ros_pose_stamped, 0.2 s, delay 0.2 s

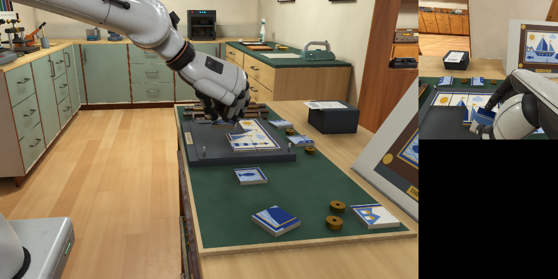R 565 222 109, 15 48 -86, 96 -29 0, 19, tips 22 39 177, 21 93 178, 9 64 89, -14 61 80, -31 59 72. Base. Camera 421 -562 346, 12 93 -36, 99 -13 1
pose: {position: {x: 0.5651, y: 0.2219, z: 0.1089}, orientation: {x: -0.775, y: -0.575, z: -0.209, w: 0.156}}
gripper: {position: 0.0185}
thumb: {thumb_x: 0.0218, thumb_y: 0.0387, thumb_z: 0.1767}
index: {index_x: 0.0211, index_y: 0.0933, index_z: 0.1781}
middle: {middle_x: 0.0092, middle_y: 0.0637, middle_z: 0.0887}
ring: {ring_x: -0.0143, ring_y: 0.0609, ring_z: 0.0797}
little: {little_x: -0.0310, little_y: 0.0592, little_z: 0.0724}
base: {forward: 0.0000, left: 0.0000, turn_left: 0.000}

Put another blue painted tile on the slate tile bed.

pose: {position: {x: 0.5689, y: 0.2353, z: 0.1094}, orientation: {x: -0.817, y: -0.514, z: -0.220, w: 0.139}}
gripper: {position: 0.0035}
thumb: {thumb_x: 0.0235, thumb_y: 0.0589, thumb_z: 0.1709}
index: {index_x: 0.0240, index_y: 0.0743, index_z: 0.1723}
middle: {middle_x: 0.0092, middle_y: 0.0638, middle_z: 0.0887}
ring: {ring_x: -0.0148, ring_y: 0.0604, ring_z: 0.0800}
little: {little_x: -0.0304, little_y: 0.0591, little_z: 0.0726}
base: {forward: 0.0001, left: -0.0002, turn_left: 0.000}
